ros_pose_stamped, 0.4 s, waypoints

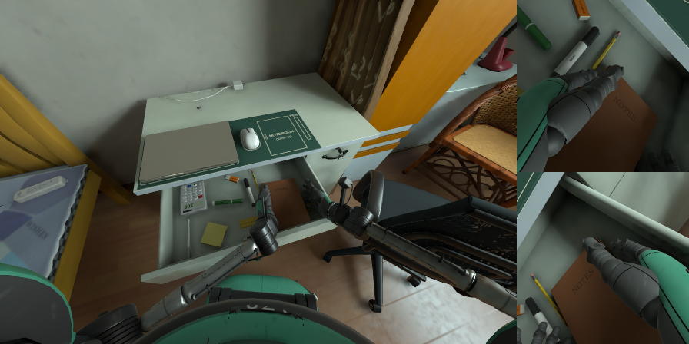R 445 -107 694, 22 89 -41, 72 -43 -54, 34, tips 69 88 87, 32 132 108, 5 141 114, -21 133 109, -46 112 95. L 430 -49 694, 58 -67 -46, -45 -73 51, 34, tips 69 -88 87, 32 -133 108, 5 -141 114, -21 -133 109, -46 -112 95. Base. Head 4 46. Camera 143 5 1263, 58 5 -81, 7 -100 -1
right_pose: {position: {x: 0.4453, y: -0.1075, z: 0.6943}, orientation: {x: -0.789, y: -0.287, z: -0.301, w: 0.452}}
right_gripper: {position: 0.0341}
right_thumb: {thumb_x: 0.0686, thumb_y: 0.0875, thumb_z: 0.0867}
right_index: {index_x: 0.0318, index_y: 0.1322, index_z: 0.1078}
right_middle: {middle_x: 0.0052, middle_y: 0.1411, middle_z: 0.1136}
right_ring: {ring_x: -0.0208, ring_y: 0.1326, ring_z: 0.1090}
right_little: {little_x: -0.0458, little_y: 0.1117, little_z: 0.0947}
left_pose: {position: {x: 0.4298, y: -0.0489, z: 0.6936}, orientation: {x: 0.847, y: -0.109, z: 0.386, w: 0.348}}
left_gripper: {position: 0.0338}
left_thumb: {thumb_x: 0.0689, thumb_y: -0.0879, thumb_z: 0.0869}
left_index: {index_x: 0.0322, index_y: -0.1326, index_z: 0.1082}
left_middle: {middle_x: 0.0054, middle_y: -0.1408, middle_z: 0.1141}
left_ring: {ring_x: -0.0208, ring_y: -0.1328, ring_z: 0.1087}
left_little: {little_x: -0.0459, little_y: -0.1118, little_z: 0.0949}
base: {forward: 0.0000, left: 0.0000, turn_left: 0.000}
head: {pan: 0.067, tilt: 0.795}

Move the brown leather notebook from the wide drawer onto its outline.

right_pose: {position: {x: 0.4453, y: -0.1075, z: 0.6940}, orientation: {x: -0.789, y: -0.287, z: -0.301, w: 0.452}}
right_gripper: {position: 0.0342}
right_thumb: {thumb_x: 0.0692, thumb_y: 0.0877, thumb_z: 0.0870}
right_ring: {ring_x: -0.0208, ring_y: 0.1328, ring_z: 0.1089}
right_little: {little_x: -0.0462, little_y: 0.1119, little_z: 0.0943}
left_pose: {position: {x: 0.4290, y: -0.0490, z: 0.6880}, orientation: {x: 0.847, y: -0.109, z: 0.386, w: 0.348}}
left_gripper: {position: 0.0337}
left_thumb: {thumb_x: 0.0689, thumb_y: -0.0880, thumb_z: 0.0870}
left_index: {index_x: 0.0327, index_y: -0.1344, index_z: 0.1064}
left_middle: {middle_x: 0.0049, middle_y: -0.1399, middle_z: 0.1145}
left_ring: {ring_x: -0.0209, ring_y: -0.1328, ring_z: 0.1086}
left_little: {little_x: -0.0463, little_y: -0.1111, little_z: 0.0951}
base: {forward: 0.0000, left: -0.0001, turn_left: 0.000}
